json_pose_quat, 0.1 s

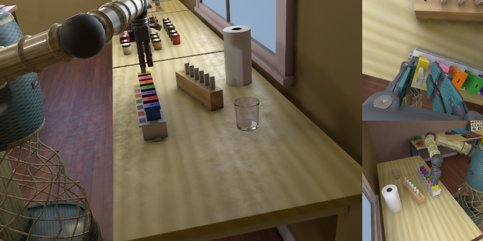R 635 63 157, 0 0 -100, 17 -99 0, 29. Camera 802 -1383 604, -3 89 -45, 99 -2 -11
{"arm": {"position": [0.635, 0.063, 0.157], "rotation": [0.001, 0.996, 0.085, 0.002], "gripper": 0.029}}

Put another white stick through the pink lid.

{"arm": {"position": [0.645, 0.065, 0.176], "rotation": [0.002, 0.996, 0.089, 0.001]}}
